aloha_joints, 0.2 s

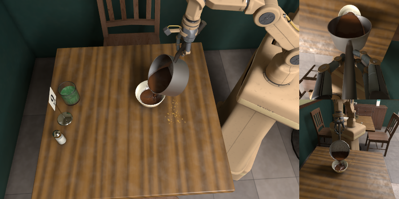R joints 66 40 51 -28 101 38, 232 -365 314, 8 -7 -99, -72 -69 -1, 8, tips 0 -13 122, 10 14 123, -10 5 123. Torso joints 464. Camera 857 -145 1032, -45 -26 -86, -50 86 0
[1.158, 0.691, 0.892, -0.495, 1.760, 0.669, 0.08, 0.000, -0.013, 0.122, 0.010, 0.014, 0.123, -0.010, 0.005, 0.123, 0.464]

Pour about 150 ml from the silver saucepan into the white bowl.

[1.160, 0.694, 0.878, -0.497, 1.769, 0.663, 0.00, 0.000, 0.009, 0.109, 0.010, -0.006, 0.113, -0.010, -0.009, 0.115, 0.464]
